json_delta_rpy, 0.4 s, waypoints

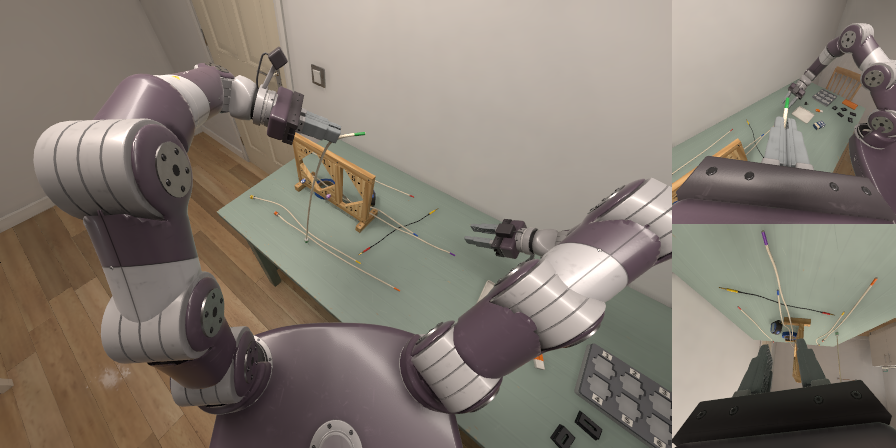R 419 -417 215, 57 54 -62, -79 56 -24, 36. L 453 4 536, -1 -92 -38, -100 5 -8, 4. Base. Head 0 54. Camera 15 -2 825, 59 0 -81, 0 -100 0

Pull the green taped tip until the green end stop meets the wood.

{"right": {"position": {"x": 0.3, "y": -0.2, "z": -0.1}, "rotation": {"roll": 0.0, "pitch": 0.1, "yaw": 0.0}}, "left": {"position": {"x": 17.2, "y": 30.1, "z": 48.9}, "rotation": {"roll": -3.0, "pitch": -0.6, "yaw": 5.0}, "grip": 0.00}, "base": {"forward": -0.3, "left": 0.0, "turn_left": 0.0}}
